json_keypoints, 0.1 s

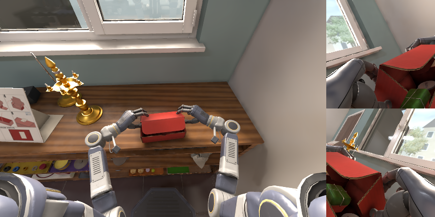R 493 -98 108, 30 73 -61, 44 47 77, 42, tips 15 18 124, 24 74 125, 6 75 125, -10 40 66, -21 39 60. L 472 102 108, 44 -65 -62, -52 37 -77, 42, tips 15 -18 125, 23 -75 126, 6 -75 126, -10 -40 66, -21 -39 59. Base. Head 0 50. Camera 110 0 633, 64 0 -77, 0 -100 0
{"right": {"points": [456.3, -185.3, 181.5, 479.4, -112.1, 84.3, 506.3, -83.4, 131.8], "thumb": [14.6, 18.1, 124.5], "index": [23.6, 74.4, 124.8], "middle": [6.4, 75.2, 125.3], "ring": [-9.8, 39.9, 65.8], "little": [-21.1, 39.3, 59.8]}, "left": {"points": [418.9, 179.6, 182.2, 455.7, 113.1, 84.2, 488.3, 90.0, 131.9], "thumb": [15.1, -17.8, 124.7], "index": [23.3, -75.0, 125.5], "middle": [5.9, -75.0, 125.7], "ring": [-10.0, -39.9, 66.1], "little": [-21.5, -39.3, 59.2]}, "base": [0.0, 0.0, 0.000], "head": [0.001, 0.872]}

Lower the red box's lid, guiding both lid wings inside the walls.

{"right": {"points": [456.5, -185.0, 180.9, 480.2, -110.9, 85.1, 505.5, -84.0, 129.6], "thumb": [15.6, 19.7, 124.4], "index": [23.3, 70.3, 124.2], "middle": [6.3, 75.5, 125.3], "ring": [-9.8, 39.9, 65.5], "little": [-21.7, 39.1, 59.1]}, "left": {"points": [418.9, 179.4, 182.0, 456.3, 112.5, 84.8, 487.8, 90.2, 131.0], "thumb": [15.6, -19.3, 124.6], "index": [23.3, -74.8, 125.5], "ring": [-10.1, -40.4, 66.2], "little": [-21.3, -39.4, 59.3]}}
